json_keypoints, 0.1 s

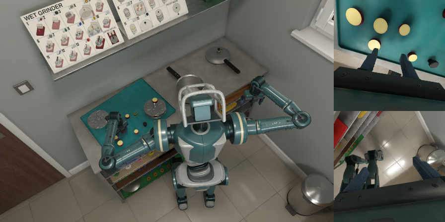R 275 -367 194, 0 0 -100, 0 -100 0, 110. L 205 485 86, 0 -1 -100, 67 -74 0, 54. Base. Camera -614 140 1498, 57 2 -82, -7 -100 -7
{"right": {"points": [275.2, -367.3, 313.8, 275.3, -302.3, 193.8, 275.3, -432.3, 193.7]}, "left": {"points": [205.5, 485.6, 205.8, 230.5, 457.4, 86.0, 180.4, 512.3, 85.7]}, "base": [0.0, 0.0, 0.000]}

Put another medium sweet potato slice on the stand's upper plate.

{"right": {"points": [275.3, -367.2, 314.0, 275.4, -302.2, 194.0, 275.3, -432.2, 194.0]}, "left": {"points": [176.9, 509.4, 182.8, 201.5, 481.4, 62.8, 151.4, 536.3, 62.7]}, "base": [-0.3, 0.0, 0.000]}
